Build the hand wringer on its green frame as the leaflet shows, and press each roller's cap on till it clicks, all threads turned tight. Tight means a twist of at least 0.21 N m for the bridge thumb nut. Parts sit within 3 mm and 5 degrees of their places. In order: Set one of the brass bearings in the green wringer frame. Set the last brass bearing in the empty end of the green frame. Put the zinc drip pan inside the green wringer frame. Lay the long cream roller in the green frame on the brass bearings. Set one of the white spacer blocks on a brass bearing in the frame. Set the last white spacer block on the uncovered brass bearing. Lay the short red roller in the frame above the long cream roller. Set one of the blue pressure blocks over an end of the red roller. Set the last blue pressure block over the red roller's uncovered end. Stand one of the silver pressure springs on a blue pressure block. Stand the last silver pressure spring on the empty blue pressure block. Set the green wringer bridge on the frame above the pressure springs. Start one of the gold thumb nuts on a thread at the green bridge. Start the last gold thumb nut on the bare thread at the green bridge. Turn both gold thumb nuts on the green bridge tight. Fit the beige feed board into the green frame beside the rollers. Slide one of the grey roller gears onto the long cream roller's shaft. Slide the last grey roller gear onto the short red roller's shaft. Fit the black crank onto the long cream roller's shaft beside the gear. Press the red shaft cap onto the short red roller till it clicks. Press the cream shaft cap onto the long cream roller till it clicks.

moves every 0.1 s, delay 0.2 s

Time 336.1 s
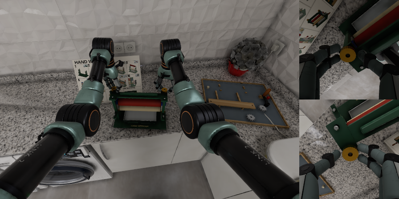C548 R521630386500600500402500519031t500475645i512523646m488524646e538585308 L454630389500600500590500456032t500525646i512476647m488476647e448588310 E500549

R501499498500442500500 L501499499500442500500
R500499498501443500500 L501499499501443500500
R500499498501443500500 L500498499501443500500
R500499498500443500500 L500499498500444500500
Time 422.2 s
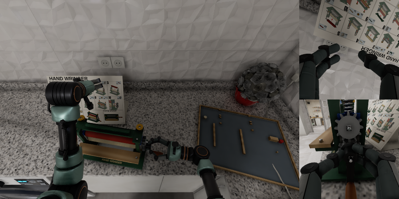C548 R500662322402505520520498598015t500483645i512514646m488516647e558632235 L435609369492562578406522473034t500526645i512475647m488475647e438628267 E500549

Rt500492500i500510500m500508500
Rt500489501i500512501m500510500
Rt500491501m500508500
Ri500505501
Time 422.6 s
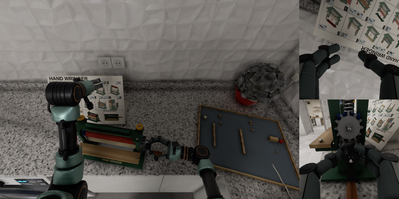C548 R500662322402505520520498598026t500478644i512521646m488522646e558632235 L435609369492562578406522473034t500526645i512475647m488475647e438628267 E500549

hold
hold
hold
R510497497 L500492500503500500500t500496501i500505500m500505500
R521495497501500499500 L500482501507500500500
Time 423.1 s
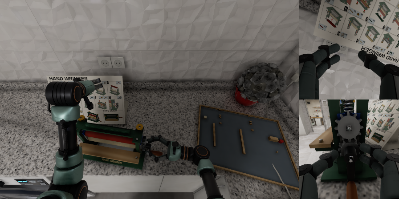C548 R500662322402505520520498598040t500471645i512528647m488528646e558632235 L435609369492562578406522473034t500526645i512475647m488475647e438628267 E500549

R532492504504499496500 L500466502513501501500t500496500i500505500m500505500
R539490514506497492500 L499454504518501501500t500495500i500505500m500505500
R543495524507495486500 L498447505521501501500t500494500i500505500m500505500
R544504529507495481500 L498449506520501501500i500505500m500505500
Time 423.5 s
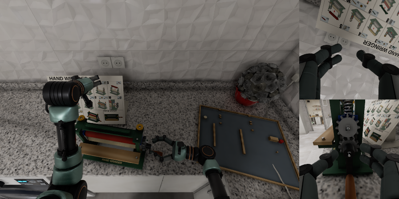C548 R510660323402509520519494598040t500471645i512528647m488528646e568632236 L435599371493552585406524477025t500522646i512480647m488480647e437627268 E500549

R546511529505496479500 L499462505515501501500t500495500i500505500m500506500
R550512526503496478500 L498475502510500501500t500495500i500505500m500505500
R553511523502497479500 L499488499505500500500t500495500i500505500m500506500
R558510522501499479500 L500494498t500497499i500502499m500503499
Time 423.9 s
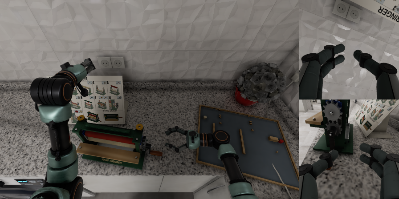C548 R529663334407533514509482598040t500471645i512528647m488528646e581629248 L434581373493529595405528484013t500516646i512485647m488486647e434626269 E500549

R560508519499500480500 Lt500489496i500508497m500509497
R562506517498501480500 Lt500496499i500503499m500503499
R560503515498502481500 Lt500491497i500507498m500507498
R561500513498502482500 Lt500504502i500498501m500497501
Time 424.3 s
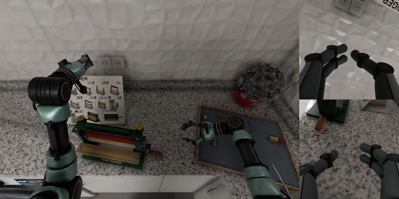C548 R557669344422561512501481598040t500471645i512528647m488528646e593623258 L434578373493527596405529485000t500507643i512492645m488493645e433626270 E500549

R563497510497503482500 Li500498502
R563495507497504483500 Li500497502
R563492505497504483500 Lm500498501
R562490503496504484500
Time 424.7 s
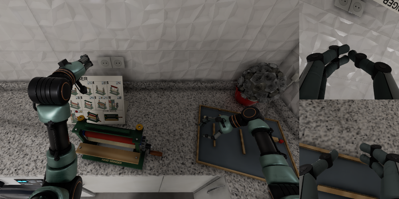C548 R580669348438578512500485599040t500471645i512528647m488528646e602616263 L434578373493527596405529485000t500509645i512491646m488492646e433626269 E500549

R562487501496505485500
R564485499496506485500
R562482496495507486500
R561480493495507486500
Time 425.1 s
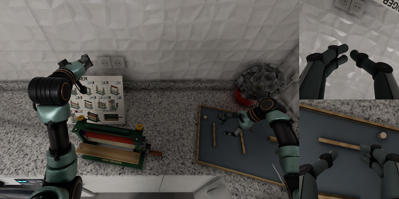C548 R611664350460591511505490599040t500471645i512528647m488528646e610608267 L434578373493527596405529485003t500510645i512491647m488490646e433626269 E500549

R560478490495507486500
R561475488495508487500
R560472485495509487500
R559471482495509487500
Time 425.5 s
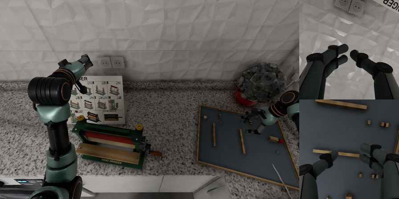C548 R634657347476597508513495599040t500471645i512528647m488528646e617599269 L434578373493527596405528485003t500510645i512491647m488490647e433626269 E500549

R557471480495509488500
R552472481495508490500
R539477485496507492500
R525485490498505494500
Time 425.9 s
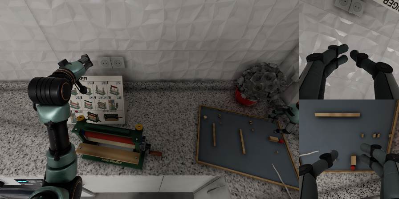C548 R659646340493600503525499597040t500471645i512528647m488528646e623590269 L434578373493527596405528485003t500510645i512491647m488490647e433626270 E500549

R511493495
R503496497
hold
hold
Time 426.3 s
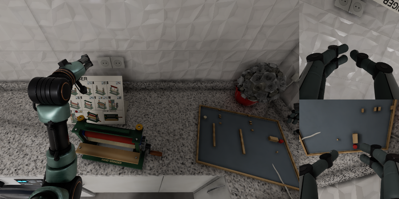C548 R669641337500600500531500595040t500471645i512528647m488528646e625587270 L434578373493527596405528485003t500510645i512491647m488490647e433626269 E500549

hold
hold
R498498499 L498500499
R497498499 L497500500
hold
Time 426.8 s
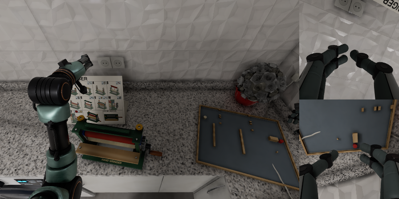C548 R668641337500600500530500595040t500471645i512528647m488528646e625587270 L434578373493527596405528485003t500510645i512491647m488490647e433626269 E500549

R498498499
hold
hold
B500495500
B501483500
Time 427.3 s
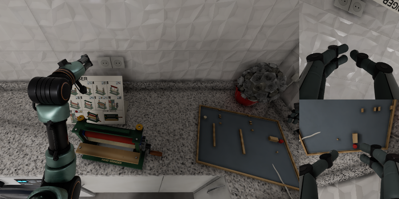C548 R668641337500600500530500595040t500471645i512528647m488528646e625587270 L433579374493527596405529485003t500510645i512491647m488490647e432626270 E500549

B501469500
B501462500
B500466499
B500481499
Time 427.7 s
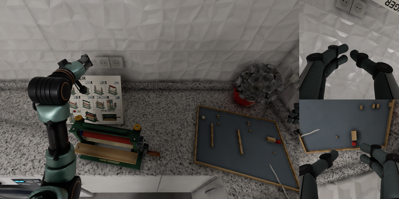C548 R669640337501600500530500595040t500471645i512528647m488528646e627587270 L434579374493527596405529485003t500510645i512491647m488490646e435626270 E500549

hold
hold
hold
hold
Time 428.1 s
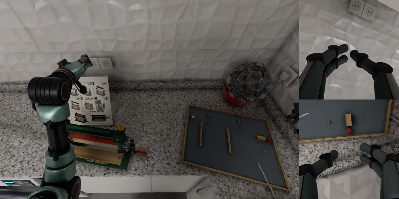C548 R666642337499600500530500595040t500471645i512528647m488528646e620588269 L432578374493527596405528485003t500510645i512490647m488490647e425626269 E500549

hold
hold
hold
hold
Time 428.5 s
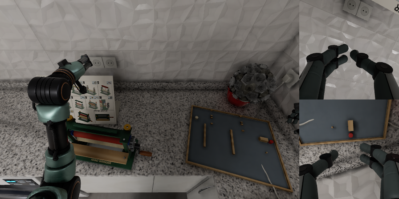C548 R669640337500600500530500595040t500471645i512528647m488528646e626587270 L434579374493527596405529485003t500510645i512490647m488490647e434626270 E500549

R495496498500500499500
hold
R498499498500500500500 L498501499
R500506499e499506503 L502505499e505506501
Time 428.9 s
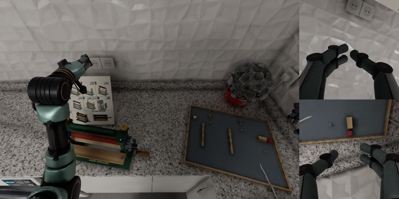C548 R668641337500600500530500595040t500471645i512528647m488528646e625587270 L433578374493527596405529485003t500510645i512490647m488490647e431626269 E500549

R501514499e499514502 L502512499e502514502
R500521499e499521502 L500520499e500521500
R499525499e498523502 L498526499e500523497
R497523499e498523502 L497526498e501523496
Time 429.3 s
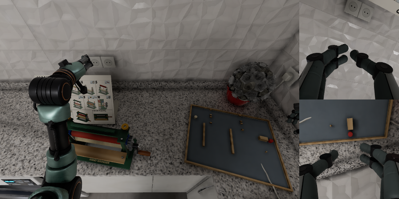C548 R668642337500600500530500595040t500471645i512528647m488528646e624589270 L434579374493527596405528485003t500510645i512490647m488490647e432628269 E500549

R498520498e499522501 L498521498e501521500
R499519498e500521501 L499519498e501521502
R499521498e499522502 L500521499e501522501
R499520499e499522502 L499521499e501521501
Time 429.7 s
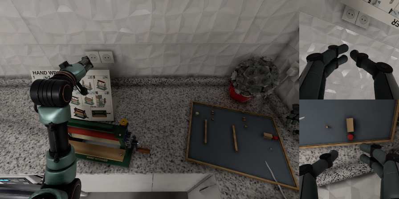C548 R668643337500600500530500595040t500471645i512528647m488528646e625589270 L434580374493527596405529485003t500510645i512490647m488490647e433628268 E500549

R499519499e499521502 L499520499e500521502
R498515499e500520501 L498516499e500520505
R498509499e501515501 L498510499e500515507
hold
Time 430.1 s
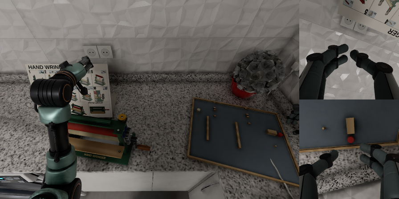C548 R668642337500600500530500595040t500471645i512528647m488528646e624588270 L434580374493527596405529485003t500510645i512490647m488490647e433627269 E500549

L499499498
R499498498
hold
hold
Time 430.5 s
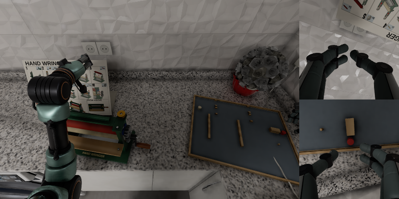C548 R668641337500600500530500595040t500471645i512528647m488528646e625587270 L434578374493527596405528485003t500510645i512490647m488490646e433626270 E500549

R499500500t500505500i500495500m500496500
R499502501
R498501501i500495500m500496500
Rt500504500i500496500m500496500
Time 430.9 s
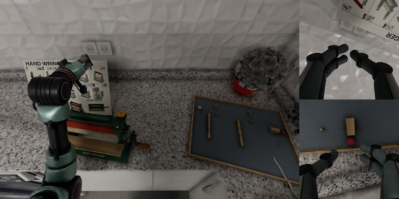C548 R668641337500600500530500595036t500473645i512526647m488526646e624587271 L434578374493527596405528485003t500510645i512490647m488490647e433626270 E500549

Rt500503499i500497499m500498500
Rt500511497i500492498m500493499
Rt500502500i500498500m500499500
R499499499t500507498i500494498m500494498
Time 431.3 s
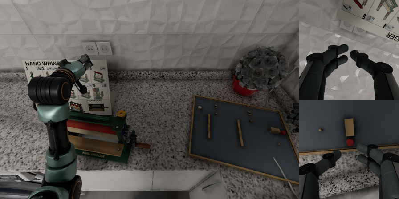C548 R668641338500600500530500595027t500478645i512521646m488522646e624588271 L434578374493527596405528485003t500510645i512490647m488490647e433626270 E500549

R499504499t500495502i500503501m500501501
R499513499500499500500
R498522498
R498527498
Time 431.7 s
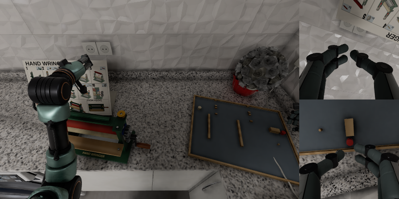C548 R668643338500600500530500595020t500482644i512518646m488519646e623588272 L434578374493527596405528485003t500510645i512490647m488490647e433626270 E500549

R499526498
R499521499
R499513499
hold
